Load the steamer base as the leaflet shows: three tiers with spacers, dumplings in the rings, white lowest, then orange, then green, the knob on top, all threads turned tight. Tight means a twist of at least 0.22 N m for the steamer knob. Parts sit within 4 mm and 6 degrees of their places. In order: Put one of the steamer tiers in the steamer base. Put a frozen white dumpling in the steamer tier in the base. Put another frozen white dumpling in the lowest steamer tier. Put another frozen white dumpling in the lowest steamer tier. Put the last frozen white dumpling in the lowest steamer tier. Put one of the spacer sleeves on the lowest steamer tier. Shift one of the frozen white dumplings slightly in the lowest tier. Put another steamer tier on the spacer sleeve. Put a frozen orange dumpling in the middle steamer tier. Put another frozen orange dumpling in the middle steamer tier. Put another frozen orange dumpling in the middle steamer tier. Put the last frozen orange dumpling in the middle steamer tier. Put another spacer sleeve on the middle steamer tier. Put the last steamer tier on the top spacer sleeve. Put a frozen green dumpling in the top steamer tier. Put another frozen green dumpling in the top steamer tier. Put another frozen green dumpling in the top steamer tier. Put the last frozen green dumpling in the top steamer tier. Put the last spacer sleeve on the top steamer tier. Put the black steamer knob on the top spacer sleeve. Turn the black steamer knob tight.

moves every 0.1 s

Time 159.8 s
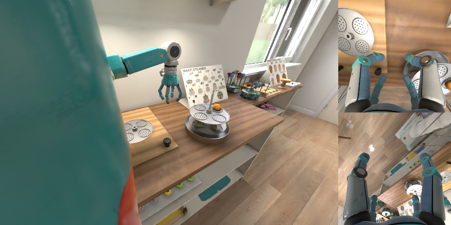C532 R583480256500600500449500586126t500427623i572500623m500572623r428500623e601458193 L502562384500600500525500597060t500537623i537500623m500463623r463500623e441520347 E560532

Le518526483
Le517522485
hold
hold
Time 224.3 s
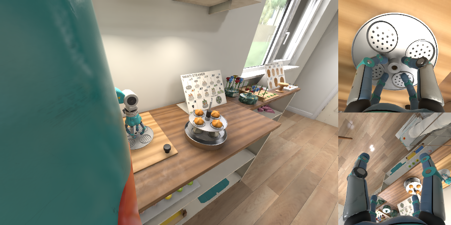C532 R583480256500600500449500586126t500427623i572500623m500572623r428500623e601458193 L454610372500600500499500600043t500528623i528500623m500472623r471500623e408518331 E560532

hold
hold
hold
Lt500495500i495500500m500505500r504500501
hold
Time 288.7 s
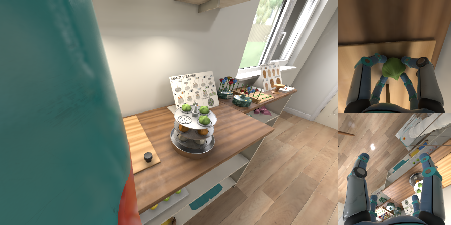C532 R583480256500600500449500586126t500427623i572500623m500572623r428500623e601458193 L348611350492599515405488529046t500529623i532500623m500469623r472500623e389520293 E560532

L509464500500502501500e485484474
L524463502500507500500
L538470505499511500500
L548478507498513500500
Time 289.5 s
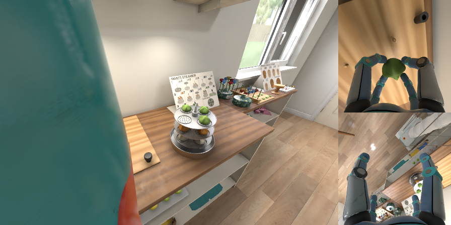C532 R583480256500600500449500586126t500427623i572500623m500572623r428500623e601458194 L380590355496599515419488557046t500529623i531500623m500469622r472500623e382510280 E560532

L552484507499515499500
L553485506499515500500
L553485506499515500500
L553485505499515499500
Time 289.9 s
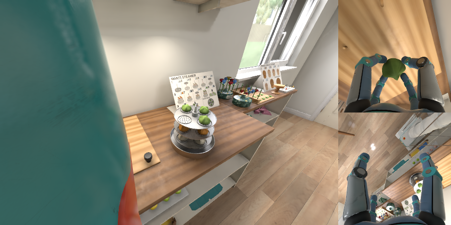C532 R583480256500600500449500586126t500427623i572500623m500572623r428500623e601458194 L403584357499599514434489574045t500528623i531500623m500469622r472500622e382510285 E560532

L552485505499515499500r502500500
L551485504500515499500m501503500
L552484504500515499500
L552484504500515499500m501503500
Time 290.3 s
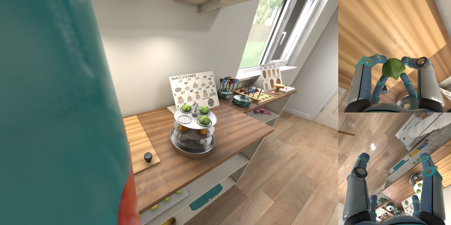C532 R583480256500600500449500586126t500427623i572500623m500572623r428500623e601458193 L426578360503599513452490587045t500528623i531500623m500470623r472500623e384511294 E560532

L552485503500515499500m501503500
L552485503500515499500m501503500
L553484503500515499500m501502499
L552484502500515499500m501502499
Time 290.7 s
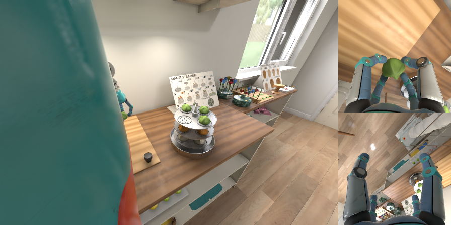C532 R583480256500600500449500586126t500427623i572500623m500572623r428500623e601458193 L449572361507599512473491596045t500528623i531500623m500470623r472500623e390514309 E560532

L551485502501515499500m501502499
L552485502501515499500m501502499
L552484502501514499500m501503500
L552484501501514499500m501503500
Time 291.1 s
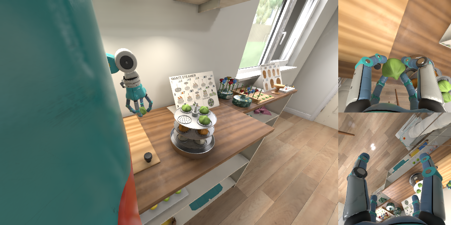C532 R583480256500600500449500586126t500427623i572500623m500572623r428500623e601458193 L472566362511599511494489599045t500528623i531500623m500470623r472500623e401516325 E560532

L553485500501514499500m501503500
L552486499501514499500m501503499
L552488495501512499500m501502499
L552492491500509499500m501502499
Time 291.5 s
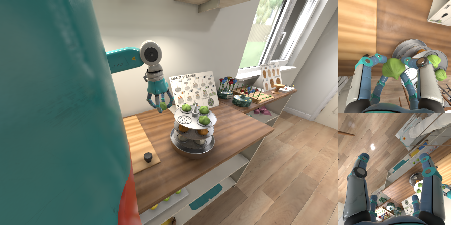C532 R583480256500600500449500586126t500427623i572500623m500572623r428500623e601458193 L495560362514599510515488598044t500528623i531500623m500470623r472500623e419518338 E560532

L550497487500505499500m501502499
L548500483500502500500m501502499
L540501483500501500500m501502500
L529501487m501502500
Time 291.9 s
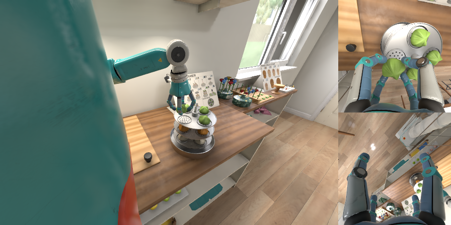C532 R583480256500600500449500586126t500427623i572500623m500572623r428500623e601458193 L516560356514599509520488597045t500528623i531500623m500470623r472500623e438523343 E560532

L517500491m501502500
L508499495m501503499
Lm501503499
Lm501503499
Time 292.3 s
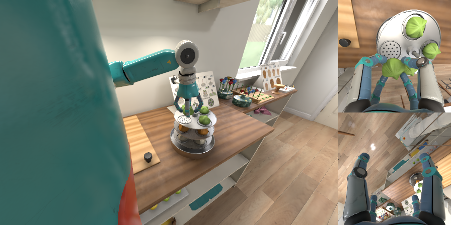C532 R583480256500600500449500586126t500427623i572500623m500572623r428500623e601458193 L521561353514599509520488597044t500528623i531500623m500470623r473500623e443525343 E560532

Lm501502499
hold
hold
Lm501502500
Lm501502500
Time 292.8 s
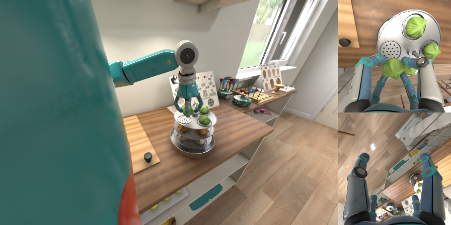C532 R583480256500600500449500586126t500427623i572500623m500572623r428500623e601458193 L521561353514599509520488597045t500528623i531500623m500470623r473500623e443525343 E560532

Lm501502500
Lm501503499
Lm501503499
Lm501503499
L497505503
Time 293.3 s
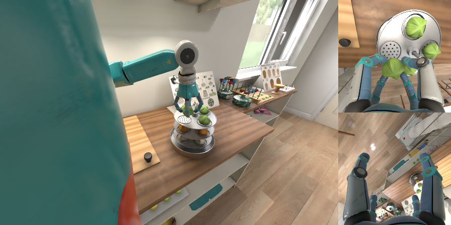C532 R583480256500600500449500586126t500427623i572500623m500572623r428500623e601458193 L521561353515599509520488597044t500528623i531500623m500470623r473500623e443525343 E560532

L493517509501501500500m501502500
L492523511m501502500e490506493
L494521507
L498515502m501503499
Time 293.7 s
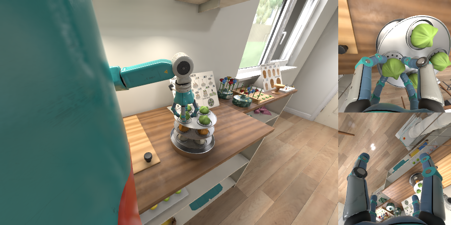C532 R583480256500600500449500586126t500427623i572500623m500572623r428500623e601458193 L519570357514598510520487597045t500528623i531500623m500470623r473500623e440527341 E560532

L499506500m501503499
Lm501503499
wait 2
Lt500499500i499500500m500501500r501500500
Lt500501500i499500500m500500501r501500500
